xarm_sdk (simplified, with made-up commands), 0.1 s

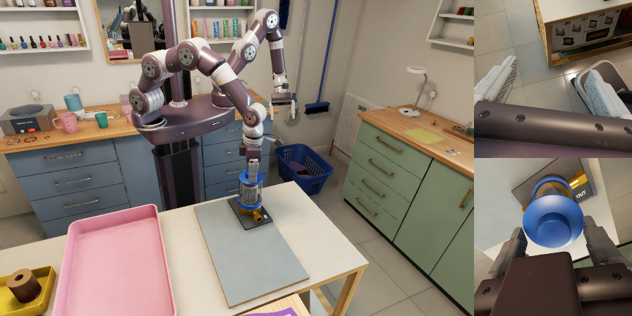R 476 7 1088, 0 0 -100, -82 57 0, 80. L 237 414 1109, 54 -35 -77, -64 -76 -10, 94. Base. Camera 1068 -531 1654, -66 53 -54, 61 79 1
right.set_servo_cartesian([475.8, 6.8, 1088.3, -180.0, 0.0, -124.8])
right.set_gripper_position(723)
left.set_servo_cartesian([237.1, 414.4, 1109.1, -172.6, -39.3, -44.7])
left.set_gripper_position(850)
base.move(0.0, 0.0, 0.0)

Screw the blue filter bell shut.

right.set_servo_cartesian([473.3, -1.6, 1113.2, -177.2, -1.1, -119.6])
left.set_servo_cartesian([236.9, 414.2, 1109.3, -172.5, -39.3, -44.8])
base.move(-0.1, 0.0, 0.0)
